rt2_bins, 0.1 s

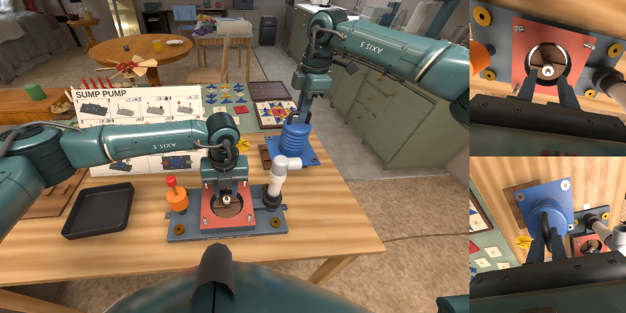R 576 -235 251, 0 2 -100, -100 0 0, 12. L 422 -7 106, 0 0 -100, -1 -100 0, 36. Base. Camera 113 -7 546, 71 -6 -70, -8 -100 0

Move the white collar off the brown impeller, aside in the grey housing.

0 128 128 128 128 128 128 255 128 128 125 128 128 128 172 128 128 128
